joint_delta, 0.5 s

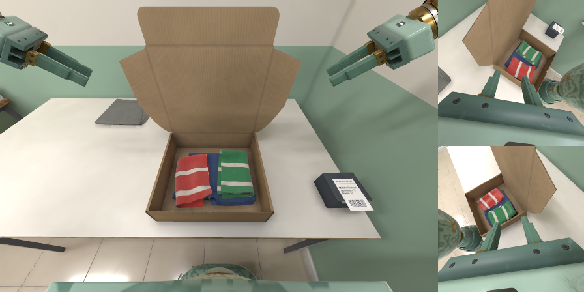R joints 125 66 -96 94 -77 89 -67, 507 -274 420, 23 63 -74, 95 -33 1, 45. L joints 98 67 -59 91 153 -108 0, 503 318 420, 24 -62 -74, -92 -39 3, 45. Torso joints 314. Base. Head 0 49. Camera 153 0 567, 66 0 -75, 0 -100 0

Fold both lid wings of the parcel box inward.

R498429480374537488457500 L534362500267503425415500 T499 B500500500
